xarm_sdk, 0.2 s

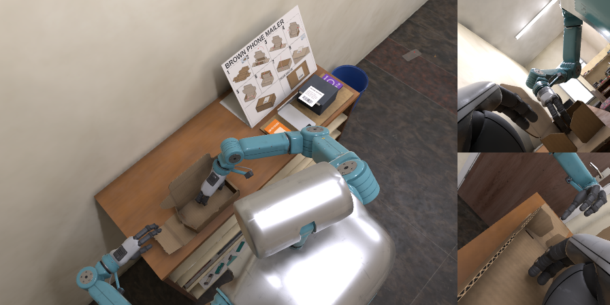R 418 -29 30, 9 2 -100, 1 100 3, 63, tips 15 8 124, 21 86 126, 4 86 126. L 433 225 65, -1 -77 -64, 1 64 -77, 72, tips 15 -3 125, 21 -90 126, 4 -90 125. Base. Camera -9 198 1223, 38 -29 -88, -69 -72 -6
right.set_servo_cartesian([418.1, -29.4, 30.4, 178.5, 5.1, 179.1])
right.set_gripper_position(559)
right.move_thumb(14.6, 7.9, 124.5)
right.move_index(21.3, 86.1, 125.6)
right.move_middle(3.7, 86.0, 125.6)
left.set_servo_cartesian([433.2, 224.8, 65.2, -130.0, -0.2, 179.1])
left.set_gripper_position(641)
left.move_thumb(15.2, -3.0, 124.6)
left.move_index(20.8, -90.3, 125.6)
left.move_middle(4.5, -90.4, 125.0)
base.move(0.0, 0.0, 0.0)

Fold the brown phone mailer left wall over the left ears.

right.set_servo_cartesian([418.1, -29.4, 17.9, 178.6, 5.2, 179.1])
right.set_gripper_position(562)
right.move_thumb(14.7, 7.6, 124.5)
right.move_index(21.2, 85.8, 125.5)
right.move_middle(3.8, 86.2, 125.7)
left.set_servo_cartesian([433.5, 225.5, 59.8, -130.1, -0.2, 179.1])
left.move_thumb(15.4, -3.0, 124.6)
left.move_index(20.7, -90.8, 125.6)
left.move_middle(4.5, -90.6, 125.0)
base.move(0.0, -0.1, 0.0)
